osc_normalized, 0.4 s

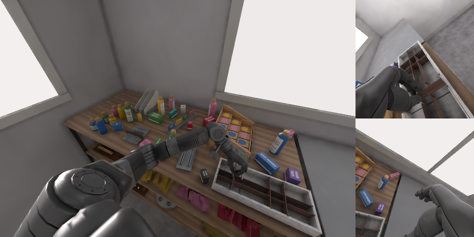R 572 -165 448, 0 0 -100, 100 0 0, 96, tips 15 -12 123, 21 106 124, 4 106 125, -13 107 122, -28 104 102. L 484 95 90, 3 -9 -100, -28 96 -10, 0, tips 15 -41 125, 24 -55 125, 8 -54 126, -10 -42 56, -22 -42 51. Base. Head 42 36. Camera 65 58 642, 59 54 -60, 67 -74 -1

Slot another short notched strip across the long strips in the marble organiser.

[0.000, 0.000, 0.000, 0.000, 0.000, 0.000, -1.00, 0.000, 0.000, 0.000, 0.000, 0.000, 0.000, 0.000, 0.000, 0.000, 0.000, 0.000, 0.000, 0.000, 0.000, 0.000, -0.002, 0.006, -0.008, 0.060, -0.044, -0.018, 1.00, -0.003, 0.009, 0.002, 0.000, 0.000, 0.000, -0.006, 0.007, -0.007, 0.003, -0.009, -0.004, 0.000, 0.000, 0.000, 0.000, 0.000, 0.000, 0.000, 0.000]
